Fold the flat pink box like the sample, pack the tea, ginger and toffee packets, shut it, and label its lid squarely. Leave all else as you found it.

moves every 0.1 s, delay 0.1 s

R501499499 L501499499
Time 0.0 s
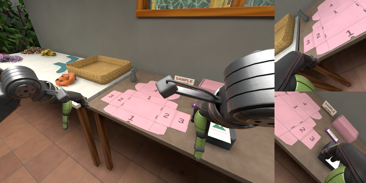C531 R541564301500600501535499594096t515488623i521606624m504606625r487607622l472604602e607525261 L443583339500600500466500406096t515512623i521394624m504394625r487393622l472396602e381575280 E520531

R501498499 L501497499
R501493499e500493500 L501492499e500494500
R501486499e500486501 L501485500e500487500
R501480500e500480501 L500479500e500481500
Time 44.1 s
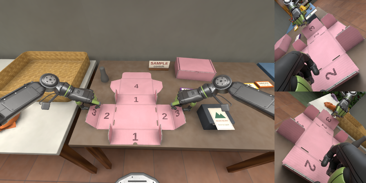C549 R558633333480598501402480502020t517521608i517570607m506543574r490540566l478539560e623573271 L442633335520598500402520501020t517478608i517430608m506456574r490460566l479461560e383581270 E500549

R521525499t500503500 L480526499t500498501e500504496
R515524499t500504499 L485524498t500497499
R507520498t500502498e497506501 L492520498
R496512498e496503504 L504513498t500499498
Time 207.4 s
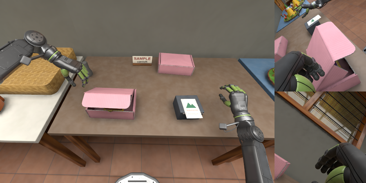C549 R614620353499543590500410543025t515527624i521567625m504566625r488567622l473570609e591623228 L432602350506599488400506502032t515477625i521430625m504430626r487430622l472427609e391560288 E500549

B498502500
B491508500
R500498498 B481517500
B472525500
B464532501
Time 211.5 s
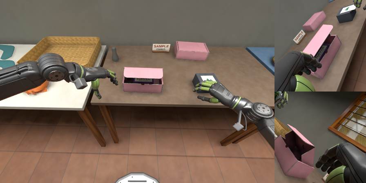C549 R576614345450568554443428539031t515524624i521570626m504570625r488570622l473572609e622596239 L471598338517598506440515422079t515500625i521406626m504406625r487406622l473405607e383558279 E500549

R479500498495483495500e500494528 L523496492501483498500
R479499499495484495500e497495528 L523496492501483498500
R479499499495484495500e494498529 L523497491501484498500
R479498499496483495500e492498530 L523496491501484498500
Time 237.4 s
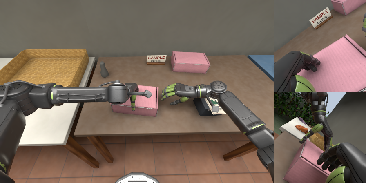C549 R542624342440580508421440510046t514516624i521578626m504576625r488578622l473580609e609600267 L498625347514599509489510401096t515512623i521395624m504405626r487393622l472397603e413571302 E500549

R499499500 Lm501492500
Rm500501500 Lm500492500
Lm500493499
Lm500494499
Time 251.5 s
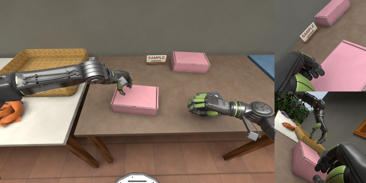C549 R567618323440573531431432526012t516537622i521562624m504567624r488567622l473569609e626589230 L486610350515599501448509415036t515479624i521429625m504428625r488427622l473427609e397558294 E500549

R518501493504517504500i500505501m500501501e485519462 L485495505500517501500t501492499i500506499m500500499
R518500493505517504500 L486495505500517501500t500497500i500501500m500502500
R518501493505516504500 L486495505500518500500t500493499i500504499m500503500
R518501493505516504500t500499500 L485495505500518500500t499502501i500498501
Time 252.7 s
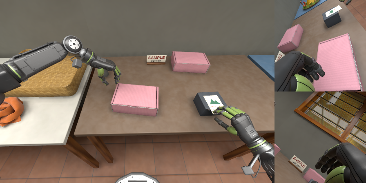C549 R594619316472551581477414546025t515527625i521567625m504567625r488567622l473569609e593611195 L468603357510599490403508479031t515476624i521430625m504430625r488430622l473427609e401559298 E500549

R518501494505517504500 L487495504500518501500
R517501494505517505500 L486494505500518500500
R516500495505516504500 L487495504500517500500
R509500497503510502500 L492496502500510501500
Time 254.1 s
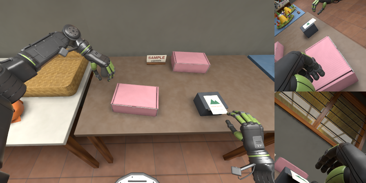C549 R604620313495542590497409542025t515527625i521567625m504567625r488567622l473569609e575618194 L461601359505599487401507512031t515476624i521430625m504430625r488430622l473427609e410558303 E500549

hold
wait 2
R500510510
R500520522e503511522
R499518524
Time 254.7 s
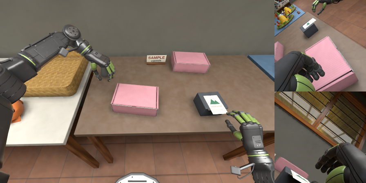C549 R604624318495542591497409542025t515527625i521567625m504567625r488567622l473569609e576621199 L461601360505599487401507512031t515476624i521430625m504430625r488430622l473427609e410558303 E500549

R499510520500499500500
R499504517
R499501514
R500500508
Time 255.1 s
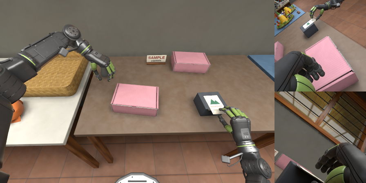C549 R603627326494542591497409542025t515527625i521567625m504567625r488567622l473569609e577624206 L461601359505599487401507512031t515476624i521430625m504430625r488430622l473427609e410558303 E500549

hold
hold
hold
Rt500506500i500496500m500495500r500495500l500495500
hold
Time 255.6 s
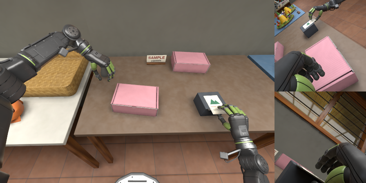C549 R603627327494542590497409542023t515528625i521566625m504566625r488566622l473568609e578624206 L461601359505599487401507512031t515476624i521430625m504430625r488430622l473427609e410558303 E500549

Rt500506500i500496500m500495500r500495500l500495500
Rt500505500i500496500m500495500r500495500l500495500
Rt500505500i500496500m500495500r500495500l500494500
Rt500505500i500496500m500495500r500495500l500494500
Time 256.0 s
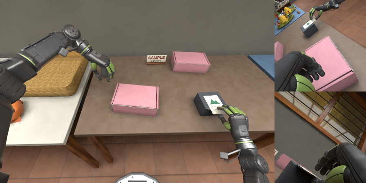C549 R603627327494542590497409542010t515535625i521561625m504559625r488559622l473561609e578624206 L461601359505599487401507512031t515476624i521430625m504430625r488430622l473427609e410558303 E500549

Rt500505500i500495500m500495500r500495500l500494500
Rt500505500i500495500m500495500r500495500l500494500
Rt500505500i500495500m500495500r500495500
Ri500495500m500498500
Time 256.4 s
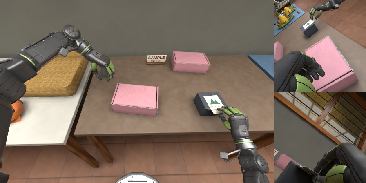C549 R603627327494542590497409542000t515540625i521555625m504554626r488553622l472554610e578624206 L461601359505599487401507512031t515476624i521430625m504430625r488430622l473427609e410558303 E500549

Rt500502499i500497500r500495500l500497500
Rt500507497i500499499m500498498r500499499 L500499499
Rt500508497i500499499r500498499
Rt500509497i500498499m500497499l500498500
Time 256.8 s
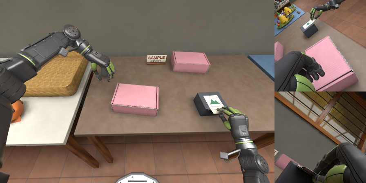C549 R603627327494542590497409542000t515541625i521554625m504554625r487552622l472551610e578624206 L461601359505599487401507512031t515476624i521430625m504430625r488430622l473427609e410558303 E500549

Rr500499499
Rr500498499
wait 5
R501497495
R501493492
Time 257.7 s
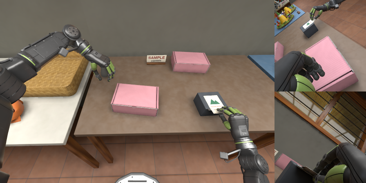C549 R603627327494542591497409542000t515541625i521554625m504554626r487552622l472550610e578624206 L461601359505599487401507512031t515476624i521430625m504430625r488430622l473427609e410558303 E500549

R501491489
R500490489
R500486489t501506498i499496498
R500482490
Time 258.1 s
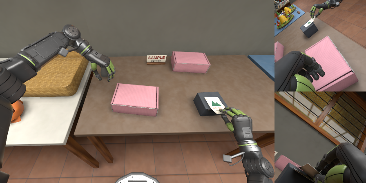C549 R604624323494542590497409542000t515542624i521554626m504553626r487551621l472550610e578621201 L461601359505599487401507512031t515476624i521430625m504430625r488430622l473427609e410558303 E500549

R500480490e509490486
R500478490e511488485
R500472490
R500466492
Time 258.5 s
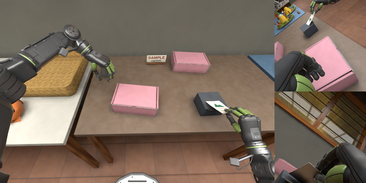C549 R604615319494542590497409542000t515542624i521554625m504553626r487550621l472550610e583617195 L461601359505599487401507512031t515476624i521430625m504430625r488430622l473427609e410558303 E500549

R498464494
R493466496501500501500
R477477502
R461489509502501500500
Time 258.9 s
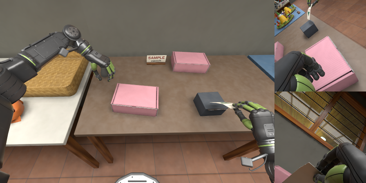C549 R599600318494542591498409542000t515542624i521554625m504553626r487550621l472550610e589611192 L461601359505599487401507512031t515476624i521430625m504430625r488430622l473427609e410558303 E500549

R451496513502502500500
R447499515502502500500
R447500515502503500500
R447500515501503500500e485518520
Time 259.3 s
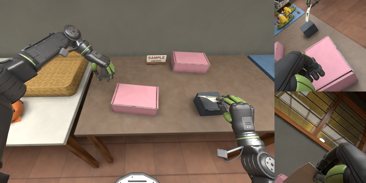C549 R580599324497540592499408540000t515542624i521554625m504553626r487550621l472550610e584617197 L461601359505599487401507512031t515476624i521430625m504430625r488430622l473427609e410558303 E500549

R447499515501503500500e481519524
R447500515500503500500e475519526
R447500516499503500500e474517528
R447501516499503500500e480515532
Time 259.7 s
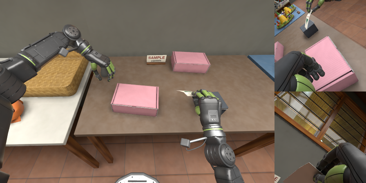C549 R557599331502539592501408539000t515542624i521554625m504553626r487550621l472550610e573625208 L461601359505599487401507512031t515476624i521430625m504430625r488430622l473427609e410558303 E500549

R447500515499503500500e487513537
R447500515499503501500e489511541
R447501516498502501500e487508545
R447501516498502500500e485505547
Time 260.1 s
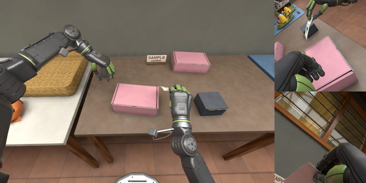C549 R534600339507541591504409540000t515542624i521554625m504553626r487550621l472550610e567630225 L461601359505599487401507512031t515476624i521430625m504430625r488430622l473427609e410558303 E500549

R448501515t501505499m500497498e484502548
R448500515499501500500e481499550
R448500515499502500500e472496545
R451500514499502500500e467493536
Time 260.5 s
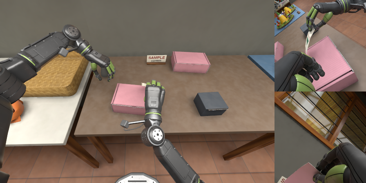C549 R511600346510542590504409542000t515542625i521554625m503553625r487550621l472550610e557630246 L461601359505599487401507512031t515476624i521430625m504430625r488430622l473427609e410558303 E500549

R470499508e479494521
R490499502e494498508
hold
R503499498
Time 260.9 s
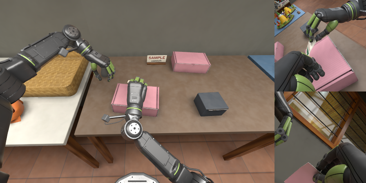C549 R500600349511543590505410542000t515542625i521554625m503553625r487550621l472550610e552629251 L461601359506599487401507512031t515476624i521430625m504430625r488430622l473427609e410558302 E500549

R502500498
R502508498500499496500
R502517497499498492500
R502520497499498492500
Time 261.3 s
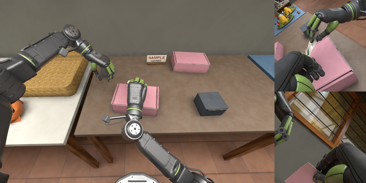C549 R500603349512542590501410543000t515542625i521554625m503553625r487550621l472550610e555629250 L461601359506599487401507512031t515476624i521430625m504430625r488430622l473427609e410558303 E500549

R502519497499499494500
R501518495500499497500
R500517493
R500517492
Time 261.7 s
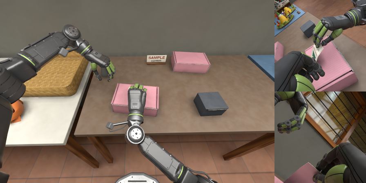C549 R500612347513542590493410543000t515542625i521554625m503553625r487550621l472550610e558629248 L461601359506599487401507512031t515476624i521430625m504430625r488430622l473427609e410558303 E500549

R500517491
R500517492
R501516493
R501510496
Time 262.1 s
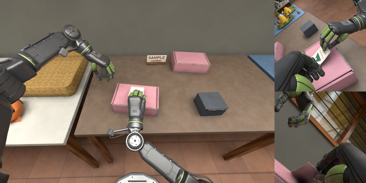C549 R500619344513542590493410543000t515542625i521554625m503553625r487550621l472550610e559630245 L461601359506599487401507512031t515476624i521430625m504430625r488430622l473427609e410558303 E500549

hold
hold
hold
hold
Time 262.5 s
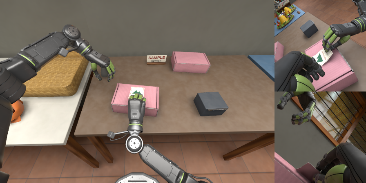C549 R500621344513542590493410543000t515542625i521554625m503553625r487550621l472550610e559630245 L461601359506599487401507512031t515476624i521430625m504430625r488430622l473427609e410558303 E500549

Rt500506498m501498500
hold
hold
L521505499501500502500
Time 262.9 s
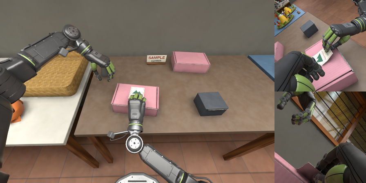C549 R500621344513542590493410543000t515542625i521554625m504553626r487550621l472550610e559630245 L461601359506599487401507512031t515476624i521430625m504430625r488430622l473427609e410558303 E500549

L541512500501500504500
L549516501501500505500e529502513
L548515501501500505500e532501513
L548514501501500505500e536502512
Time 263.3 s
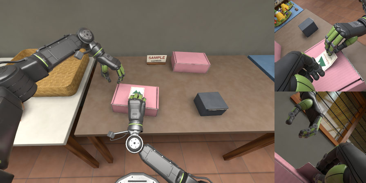C549 R500621344513542590493410543000t515542625i521554625m504553626r487550621l472550610e559630245 L477607360500599488401501512031t515476624i521430625m504430625r488430622l473427609e421559307 E500549

R501499499 L546516500501500505500e538503511
L540519500501500504500
L532521500501500503500
L518523500501500502500
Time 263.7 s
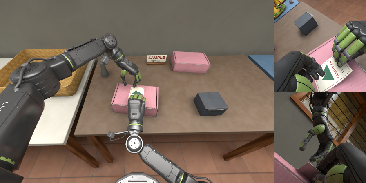C549 R500621344513542590493410543000t515542625i521554625m504553626r487550621l472550610e559630245 L495615361493599488401494512031t515476624i521430625m504430625r488430622l473427609e436562311 E500549

L505523499
L500519499
L499514499
L499508498
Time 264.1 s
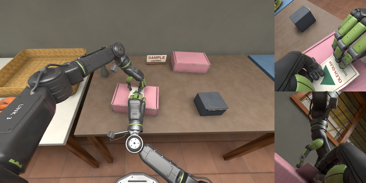C549 R500621344513542590493410543000t515542625i521554625m504553626r487550621l472550610e559630245 L498624361492599489401493512030t515476624i521431625m504431624r488431621l473427609e439566311 E500549

L498507499m500498502r500498500
Li500498501m500497502
Lr500497501
Rt500504498i500497499 Li500497501m499496503
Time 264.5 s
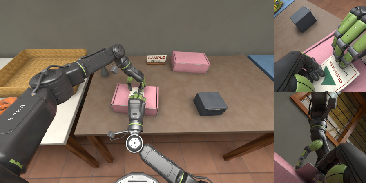C549 R500621344513542590493410543000t515542625i521554625m504553626r487550621l472550610e559630246 L498624361493599489401494512029t515476624i521432625m504432624r488431621l473427609e439566311 E500549

Rt500501500i500499500m500499500 L498507499
Rt500499500i500501500m500501500r500501500l500501500 L498508499m499495503r499497501
Rt500497500i500504500m500504500r500504500l500504500 Li500497501
Rt500495500i500506500m500506500r500506500l500505500 Li500496501m499494503
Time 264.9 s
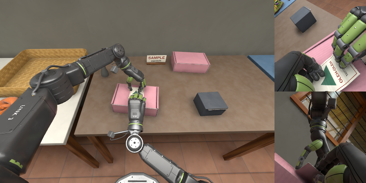C549 R500621344513542590493410543000t515540625i521555625m504553626r487551621l472550610e559630246 L499624362493599489401495512029t515476624i521432625m504432624r488431621l473427609e440566311 E500549

Rt500488499i500511500m500512499r500510500l500516500
Rt500488498i500507500m500509499r500510500 Lm499493504r500497501
Rt500490498r500509501l500509500 Li500496501
Rt499494498l500504499 Lm499492504r500496501
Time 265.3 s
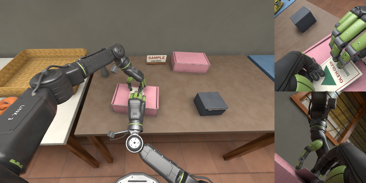C549 R500621345513542590493410543022t516527624i521564625m504564625r487562621l472565610e559630246 L499624362493599489401495512030t515476624i521430626m504432624r487430621l473427609e439566311 E500549

Rt499497499
Rt499498500l500501500 Lm499491504
Rt499499501
R500500497t499500501 Lm498490504
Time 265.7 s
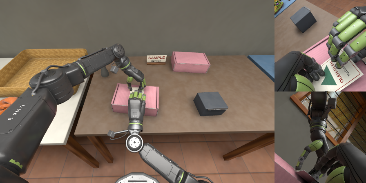C549 R500621345513542590493410543024t516525623i521565625m504565625r487565622l472567609e559630246 L499624362493599489401495512031t515476624i521429626m504432624r488429622l473427609e439566311 E500549

R500500494t499501501 Li500498500
R500499492
R500499490t498502500 Lm499489505
R499497488
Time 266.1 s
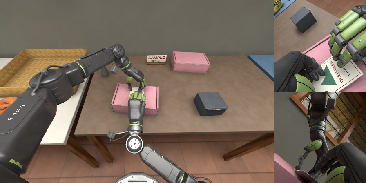C549 R500621343513542590493410543024t515526625i521565625m504565625r487565622l472567609e559630244 L499624361493599489401495512031t515476624i521428626m504432624r488429622l473427609e439566311 E500549

R499494488t499502500e502500495 Li500501500
R501490489t501502500e503500495 Li500502499m499488504r499499500
R507483486e506501490 Lm499488504
R515478483e512501486
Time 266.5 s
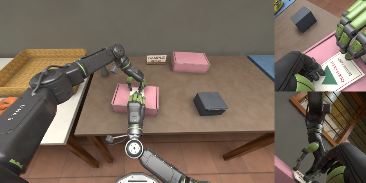C549 R501617337513542590493410543021t515529624i521565625m504565625r487565622l472567609e561631241 L499624362493599490401495512031t515476624i521430625m504432625r487428622l473427609e439566311 E500549

R527477485e522500486 Lr500501500
R537480489e531497487 Lm499487505
R545485492e538494488
R549487494e543491488 Lm500487505r501501500
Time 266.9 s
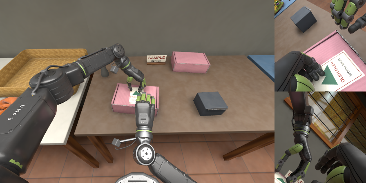C549 R513609332513542590493410543021t515529624i521565625m504565625r487565622l472567609e574629235 L498624362493599490401495512031t515476624i521430625m504431625r487428622l473427609e439566311 E500549

R549487495e545487488
R549487495 Lm500486505
R549487495
R543489495 Lm499485505
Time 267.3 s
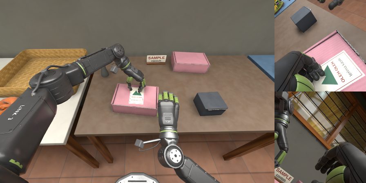C549 R534604329513542590493410543021t515529624i521565625m504565625r487565622l472567609e594622230 L498624362493599490401494512031t515476624i521430625m504431625r488429622l473427609e439566311 E500549

R524493497
hold
R499500501 Lm499484505
L498509498
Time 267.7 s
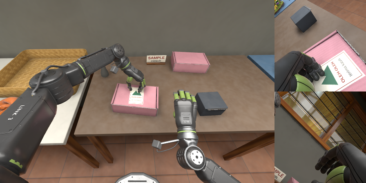C549 R543601328513542590493410543021t515529624i521565625m504565625r487565622l472567609e599618228 L498624362493599490401494512031t515476624i521430625m504431625r488429622l473427609e439566311 E500549

Lm500484505
Lm500483505
R499501501
hold
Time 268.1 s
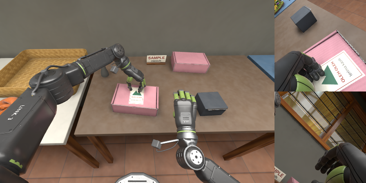C549 R543601328513542590493410543021t515529624i521565625m504565625r487565622l472567609e599619228 L498624362493599490401494512031t515476624i521430625m504431625r488429622l473427609e439566311 E500549

Lm499482505
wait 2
L498500498m499482505
L498492496
L499490485m500484503
